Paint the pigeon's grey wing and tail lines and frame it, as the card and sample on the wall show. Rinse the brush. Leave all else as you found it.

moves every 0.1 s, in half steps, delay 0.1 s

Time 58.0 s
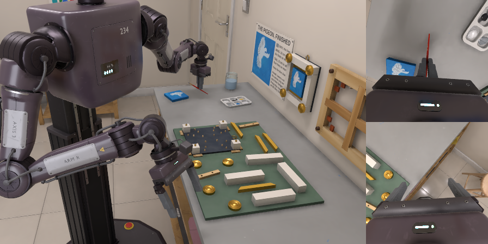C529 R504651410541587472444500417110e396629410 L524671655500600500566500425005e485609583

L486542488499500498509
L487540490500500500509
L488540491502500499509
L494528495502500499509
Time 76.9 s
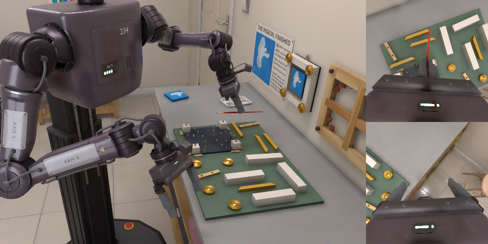C529 R504651410541587472444500417110e396629409 L560642527544589489474501403004e485589597

L532480409500518503500e626402468
L526482425500516503500
L522482443498512501500
L511488464498508501500
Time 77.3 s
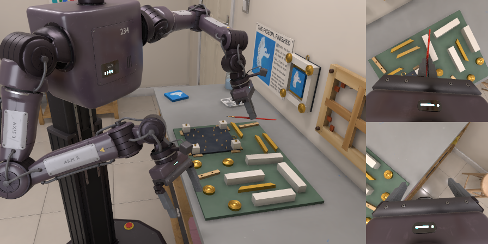C529 R504651410541587472444500417110e396629409 L567638508539591485462501408004e518557587

hold
hold
hold
L499498498
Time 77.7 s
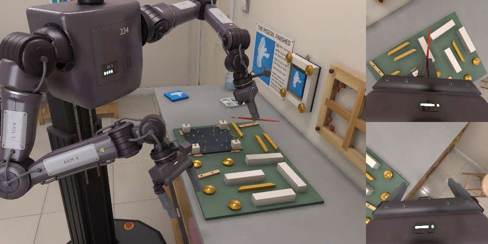C529 R504651410541587472444500417110e396629409 L568638506539591483460500408004e520552586

hold
B500500501
B500500504
B500500511
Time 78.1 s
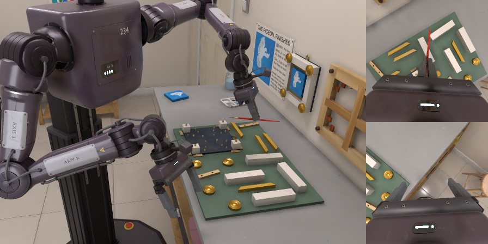C529 R505651410541587473444500417110e396629409 L568638506539591484460500408004e520552585

B500500518
B500500524
B500500530
B500500537
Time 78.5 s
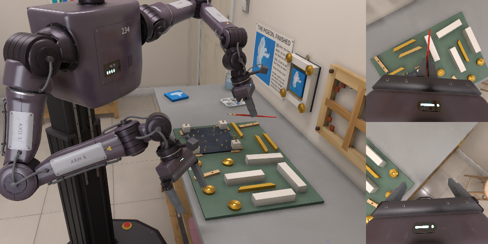C529 R509651416543587475450500414110e400629408 L567638515540591486466500406004e515552590

B500500543
B500500548
B499500553
B499500558
